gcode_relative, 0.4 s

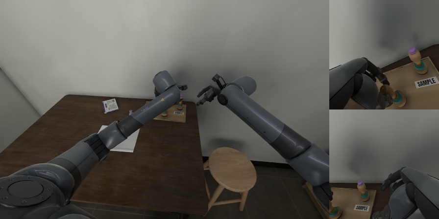R 699 52 142, -9 62 -78, 100 3 -8, 31, tips 17 13 124, 26 79 125, 6 44 75, -13 40 67. L 660 234 94, 1 -1 -100, -84 -54 0, 9, tips 17 -28 123, 25 -63 125, 6 -45 63, -14 -43 56. Base. Head 21 41. Camera 129 30 552, 70 26 -66, 35 -94 0

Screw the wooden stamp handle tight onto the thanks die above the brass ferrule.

T1 G91 G1 X0.0 Y0.0 Z0.0 A0.0 B0.0 C0.0 S31.8
T2 G91 G1 X0.6 Y0.0 Z-2.9 A0.1 B-0.2 C19.9 S0.0
